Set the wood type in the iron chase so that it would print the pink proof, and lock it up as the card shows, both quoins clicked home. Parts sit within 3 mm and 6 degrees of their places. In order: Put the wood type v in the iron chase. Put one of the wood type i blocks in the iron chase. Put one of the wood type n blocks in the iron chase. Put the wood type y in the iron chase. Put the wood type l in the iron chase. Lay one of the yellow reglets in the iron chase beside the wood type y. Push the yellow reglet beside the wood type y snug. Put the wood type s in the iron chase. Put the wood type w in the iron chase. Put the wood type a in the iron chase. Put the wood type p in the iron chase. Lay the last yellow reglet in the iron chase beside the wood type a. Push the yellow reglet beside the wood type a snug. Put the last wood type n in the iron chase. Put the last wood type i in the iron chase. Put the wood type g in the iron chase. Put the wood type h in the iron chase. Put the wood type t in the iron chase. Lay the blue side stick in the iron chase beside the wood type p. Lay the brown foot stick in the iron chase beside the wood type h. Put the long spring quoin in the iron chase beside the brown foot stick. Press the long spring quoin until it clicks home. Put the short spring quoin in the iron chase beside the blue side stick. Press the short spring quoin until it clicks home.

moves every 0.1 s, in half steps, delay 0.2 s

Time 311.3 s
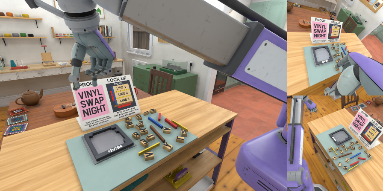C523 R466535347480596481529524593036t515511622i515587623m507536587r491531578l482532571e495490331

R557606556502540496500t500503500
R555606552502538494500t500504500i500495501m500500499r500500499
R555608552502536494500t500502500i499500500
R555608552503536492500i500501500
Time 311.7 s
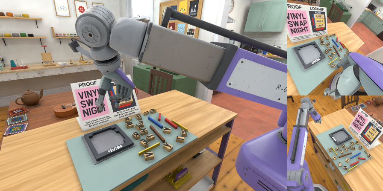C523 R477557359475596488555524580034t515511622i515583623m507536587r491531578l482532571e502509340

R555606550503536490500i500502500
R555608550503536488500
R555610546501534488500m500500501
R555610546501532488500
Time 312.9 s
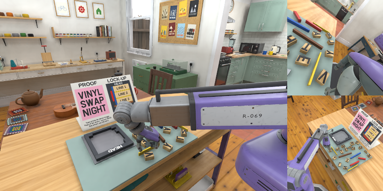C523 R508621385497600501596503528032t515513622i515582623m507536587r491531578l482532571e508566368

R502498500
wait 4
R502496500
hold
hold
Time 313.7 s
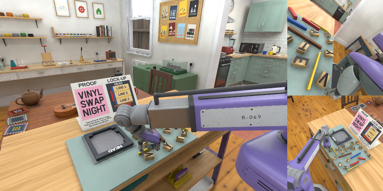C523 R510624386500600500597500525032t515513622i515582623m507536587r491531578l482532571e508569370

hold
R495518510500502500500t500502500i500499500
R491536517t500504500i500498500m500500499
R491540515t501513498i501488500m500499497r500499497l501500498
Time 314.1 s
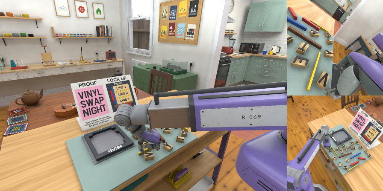C523 R510624386500600500597500525032t515513622i515582623m507536587r491531578l482532571e508568370

R498532506t499500500i499500500m499500500r499500500l501500500
R502522500t500503500i500495500m499500500r500500499l501500500
R502512500t499496501i499503500m500500501r500500501l500500501
R502506500t500496501i500503500
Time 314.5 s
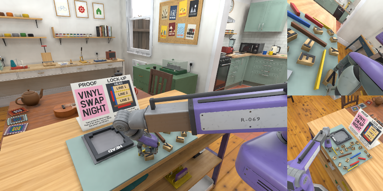C523 R508632389500600500597500524023t515519621i515577623m506536586r491531577l482532570e506575372

Rt500496500
hold
hold
hold
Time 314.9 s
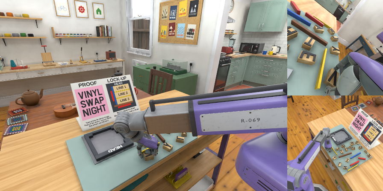C523 R508633389500600500597500524028t515515622i515580623m506536587r491531578l481532570e506576372

Rt500503500i500502500
R502500500t500507500i500498500
Rt500510500i500494500
Rt500508500i500492500
Rt500505500i500493500
Rt500496500i500502500
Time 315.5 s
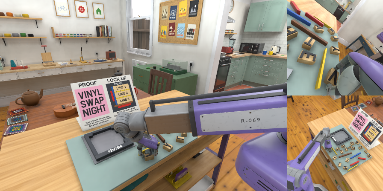C523 R508633389500600500597500524019t515522622i515577623m506536586r491531578l481532570e506576372

Rt500501499i500498500m500499496r500499496l501500497
R502490500m500498496l502499496
R502472500t501513498i501487499m500498496r500499496
R486454503500488500500i501488499m500498496r500499496l502500496
R459442509500464500500m500498496r500499496l502500496
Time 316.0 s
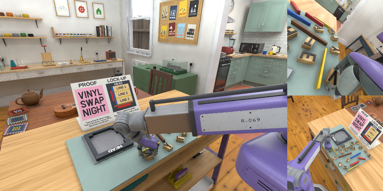C523 R508633389500600500597500524019t515521622i515576623m506535584r492530575l482532568e506576372

R431448516502438500500m500499496r500499496l501500496
R413472520502418500500m500499496r500499496l501500497
R400492524500408500500m500499496r500499496l500500497
R394498525500404500500
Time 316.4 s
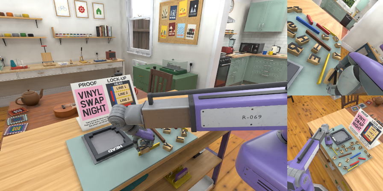C523 R501623390500600500589500546016t515522622i515575623m507533579r492529571l483531562e502568369

R394498525502404502500m500500497r500500497
R394498523502404504500
R396500525500404504500
R394500525500402504500
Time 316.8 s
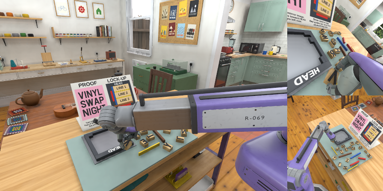C523 R480622395501600500543500590016t515522622i515575623m507532575r492528568l483531559e495567364

R400502524502408504500m500500499r500501498
R411508520502418504500
R431510518500434504500
R451508513500452504500
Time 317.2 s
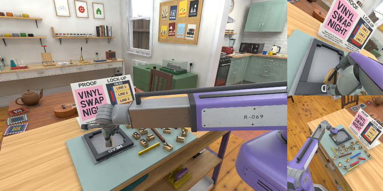C523 R458622400501600500478501598016t515522622i515575623m507532574r492529567l483531559e492567369

R471504508500470504500
R490502505
hold
R502498500
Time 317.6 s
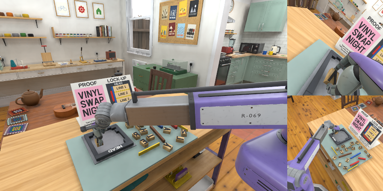C523 R447624403501600500445500584016t515522622i515575623m507532573r492529567l483531559e489569375

hold
R502500500
R502510500500498502500
R500520498498496502500
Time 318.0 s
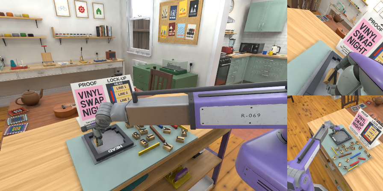C523 R446625403500600500444500583016t515522622i515575623m507532573r492529567l483531559e489569376

R500526498498498502500
R500528498
R500520500
R500512498
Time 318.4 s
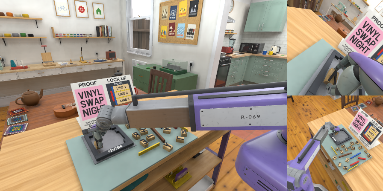C523 R446629403499600499443500582016t515522622i515575623m507532573r492529567l483531559e490573376

R498506498
R498502496
hold
hold
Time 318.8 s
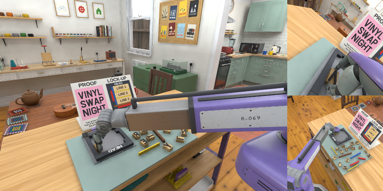C523 R445632402499600499443500582016t515522622i515575623m507532573r492529566l483531559e489576376

hold
Rt500506499i500495500
R500500500t500499500i500499500r500500499
Ri500501500r500500499
Rt500499500r499500500
Rt500499500i500501500r499500500
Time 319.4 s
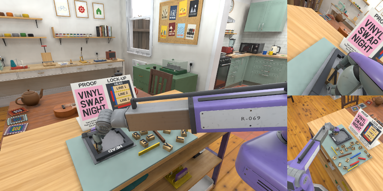C523 R445632402499600499443500582018t514521622i515576623m507532573r492529567l483531559e489576376

Ri500501500r500500499
Rt500495500i500505500m500500501r501500500l500500501
Rt500493500i500506500m500501503r500500503l500499504
R502492500t501495500i500504500m500500507r499501505l500500504
R502484500i500501500m500502509r499501506l500500506
R502476500i500499500m500502507r499502505l500502508
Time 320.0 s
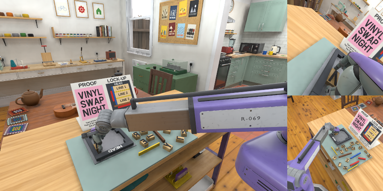C523 R445632402499600499443500582027t514515622i515582623m507533575r492529569l483530561e489576376

R502474500m500503506r500501503
R502482500m500501503r500501503l500502505
Rm500501503r500500502
Rm499501502
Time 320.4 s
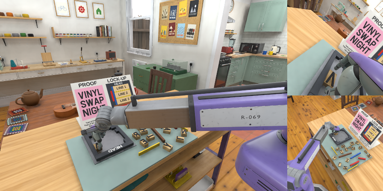C523 R445628402499600499443500582029t515514622i515581623m507535584r491531576l482532568e489573376

Rl500500501
Ri500501500m500501501
R506484504500490500500t500503500i500498500
R513464513500474500500t500504500i500497500
R529462524500450498500
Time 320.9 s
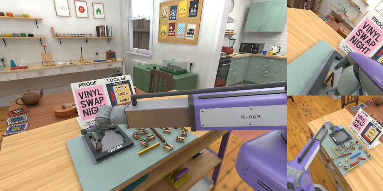C523 R445628402499600499442500582030t515514622i515582623m506536587r491531578l482532570e489572376

R542478537498426498500i500497500
R549492543498410498500
R551496547498404500500
R551498547498400500500t500501499i500497500m500499499r500500499l501500500
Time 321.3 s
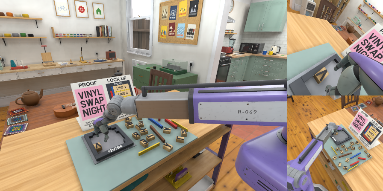C523 R451622407501600498415502553024t515518622i515578623m507536587r491531578l482532570e498567385

R553496549498396498500t500499500i500499500m499500500r499500500
R555496552498392498500t500501500r499500500
R555498550498392498500m500500501r500501500l500500501
R557498550500390498500t500501500r501500500
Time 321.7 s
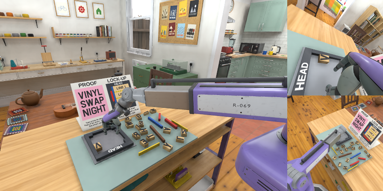C523 R461622417504600500401504486023t515518622i516576623m506536586r491531578l482532570e508567408

R557498550500392498500
R557498552500390496500
R557498552500392496500
R557498550502392496500
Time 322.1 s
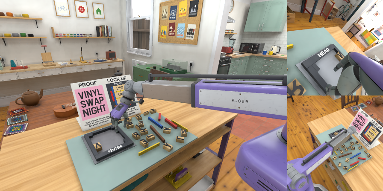C523 R472622427502600504438505422022t515519622i516576623m506536587r492532579l482532571e506567431

R559498550502392496500
R557500548502396496500
R551508543502406498500
R544512537502420498500
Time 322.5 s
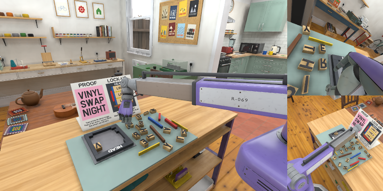C523 R483622437498600507508507401022t515519622i516576623m506536587r492531578l482532571e498566444

R532512526502442496500
R521508515502464496500
R510504507502484498500
hold
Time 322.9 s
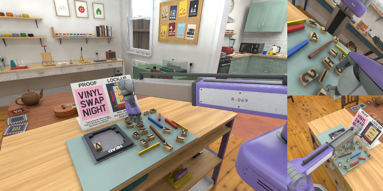C523 R491625444495600506555508417022t515519622i516576623m506536587r492531578l482532571e495568446

hold
R511502509
R519508515500502500500t500498500i500502500
R517512513
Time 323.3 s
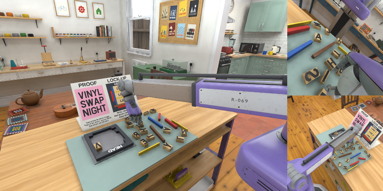C523 R491625444495600507558508419022t515519622i516576623m506536587r492531578l482532571e494569446

R508516505
R504518500
R502520500
R502518500
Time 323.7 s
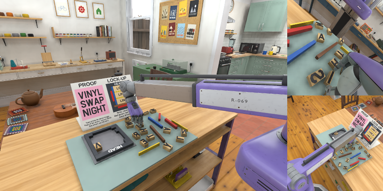C523 R494629447495600507558508419024t515517622i516577623m506536587r492531578l482532571e496571448

R502516498
R502512498
R502506498
R502502500
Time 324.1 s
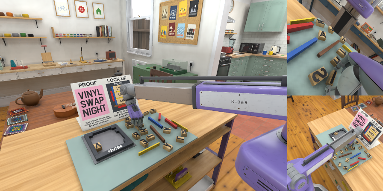C523 R494633447495600507558508419024t515517622i516578623m506536587r492531578l482532571e496575448

hold
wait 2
R502498498t500504500
R502500498t500506500i500497500
Ri500493500
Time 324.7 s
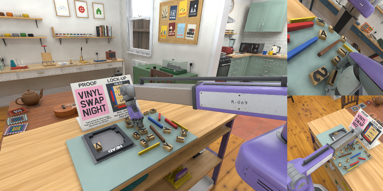C523 R494633447495600507558508419024t515517622i516578623m506536587r492531578l482532571e496576448

Rt500504500i500492500
Rt500503499i500494499m500500499r500500499l501500500
Rt500509498i500492499m500499496r500499496l501500497
Rm500498496l502499496
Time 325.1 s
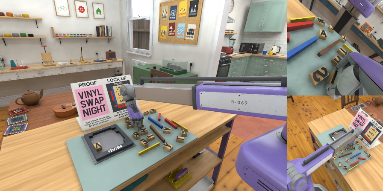C523 R494634447495600507558508419020t515521623i515575623m506536587r492531578l482532571e496576448

R502486500t501510498i501491499m500498496r500499496
R502468500m500498496r500499496l501499496
R497450492500516500500t501509498m500498496r500499496l501499496
R481440477500544500500m500499496r500499496l501499496
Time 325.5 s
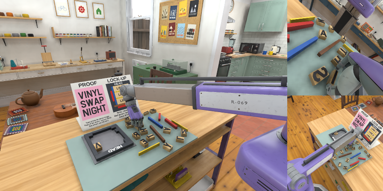C523 R494633447495600507558508419018t515521622i515574623m506534583r492531575l483531567e496576448

R468448466500572500500m500499496r500499496l501500497
R459472457500590500500m500499496r500499496
R455490455500598500500m500499496r500499496l501501498
R453498453500602502500
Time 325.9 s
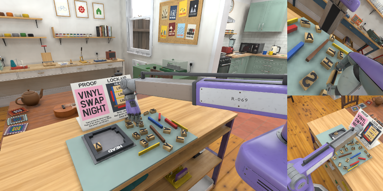C523 R490623443498600508534509406017t515521622i515574623m507533578r492529571l483530562e497567448

R453498453500604502500
R453498451500604504500m500501498r499500497l500500499
R453498451500602504500
R455498453500602504500
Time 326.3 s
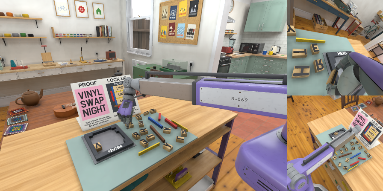C523 R480622434505600509465510407017t515521622i515574623m507532575r492528568l484531560e504566441

R455496453500604502500
R455496453502602502500
R453498451502602502500
R453498453502602502500
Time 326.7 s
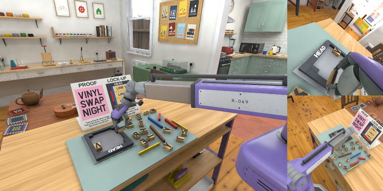C523 R471622425509600503413510452017t515521622i515574623m507533573r492528566l483531558e509566425

R455498453502604502500
R453498453504604502500
R457502455504596502500
R461508459504588502500
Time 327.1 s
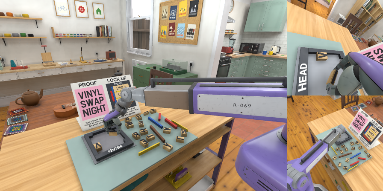C523 R461622415510599496403511522017t515521622i515574623m507533573r492528566l483531558e506565403

R468512468504570502500
R477510477504550502500
R489506487502530500500
R496502494
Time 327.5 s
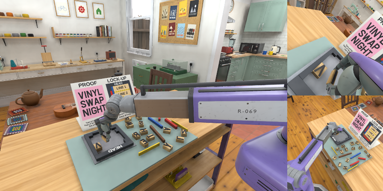C523 R453624407506600493433509574017t515521622i515574623m507533573r492528566l483531558e495567385

hold
hold
hold
R500510504502500502500
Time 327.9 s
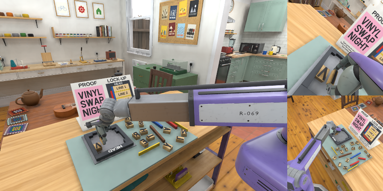C523 R451625405505600493443509582017t515521622i515574623m507533573r492528566l483531558e491568381

R498522506
R500528506
R502526502
R500520500
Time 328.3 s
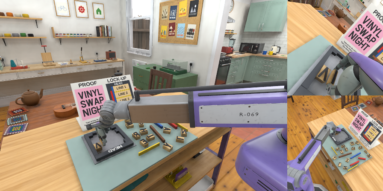C523 R450628406504600494443508582017t515521622i515574623m507533573r492528566l483531558e491570381

R498512498
R498504496
R498500496
hold
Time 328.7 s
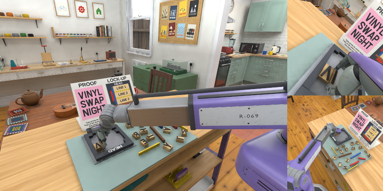C523 R450632406504600494443507582017t515521622i515574623m507533573r492528566l483531558e491574381

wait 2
R500500500t500504499i500495500
Rt499500500i500499500r500500501
Rt500499500i500501500r500500501
R502498498r500500499
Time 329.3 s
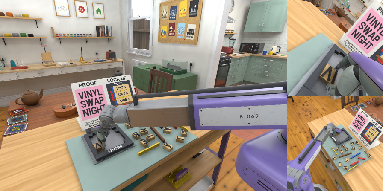C523 R449632405504600494443507582017t515521622i515574623m507533573r492528566l483531558e490575381

Rt500499500i500501500r500500499
Ri500501500
Rt500495500i500505500m500500501r499500500l500500501
R502488500t500498500i500501500m500500502r500500501l500500502
R502466500t501496500i500503500m500502505r500500503l500500504
R502448500m500503506r500500505l500501508
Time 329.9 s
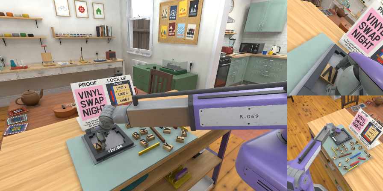C523 R449632405504600494443507582022t514518622i515577623m507533573r492528567l483530559e490575381

R502448500m500503506r500501503
R502462500t500499500m500500507r500501503l500501504
R502480500m500501507r500501503l500501502
R502492500r500501503l500501502
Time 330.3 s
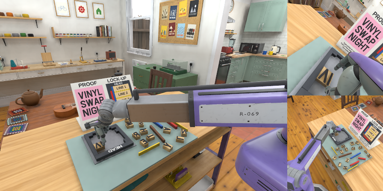C523 R449625405504600494443507582028t515515622i515580623m507535579r492529572l482531565e490568381

Rr500501503l500501502
Rl500501502
Rr499501502l500501503
B498503500
B492509500
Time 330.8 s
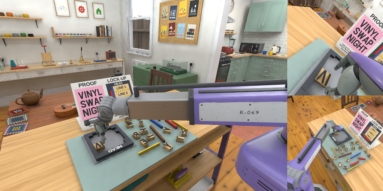C523 R449622405504600494443507582029t515514622i515580623m507536586r492530577l482532568e490566381

B485516500
B480522500
B475528500
B470533500
